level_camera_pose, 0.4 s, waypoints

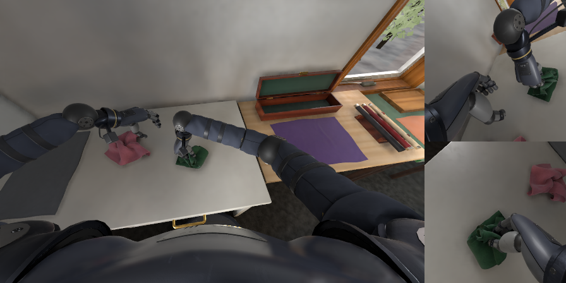R -94 593 309, 48 87 4, -87 49 -8, 4, tips 17 41 126, 21 61 126, 4 58 126, -13 53 122, -28 55 110. L -249 460 354, 12 98 13, -69 18 -70, 50, tips 15 -14 124, 21 -79 125, 4 -79 125, -12 -79 122, -28 -82 109. Base. Head 0 57. Camera 1437, 0 84 54, 100 0 0
R476648327548587504413549492004t500500500i500500500m500500500r500500500l500500500 L438615339512598513431518430050t500500500i500500500m500500500r500500500l500500500 B500500500 E500500

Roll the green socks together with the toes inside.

R475647327548588504413548492066t497465498i500526499m500529499r500533500l500532500 Li499500500 E502500
